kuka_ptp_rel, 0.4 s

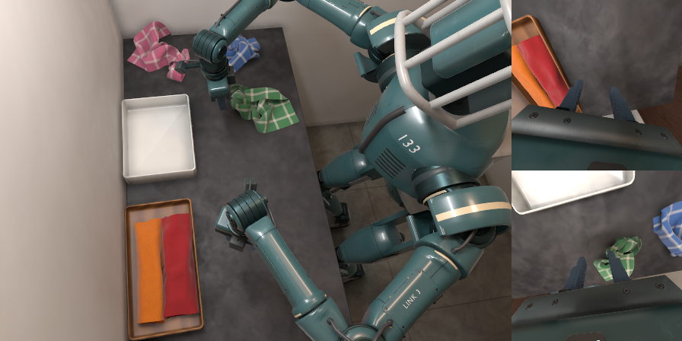R joints 89 52 -87 99 94 -96 47, 452 -255 157, -11 -1 -99, 1 -100 0, 40. L joints 90 38 -87 103 -91 93 -55, 453 143 164, 1 0 -100, -87 49 -1, 49. Torso joints 323. Camera 511 372 1063, -12 -40 -91, -99 15 6

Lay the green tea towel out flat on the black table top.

R: PTP_REL {A1 -2.09, A2 5.70, A3 -0.18, A4 -2.52, A5 0.32, A6 -1.56, A7 -8.20}
R: GRIP(30.5)
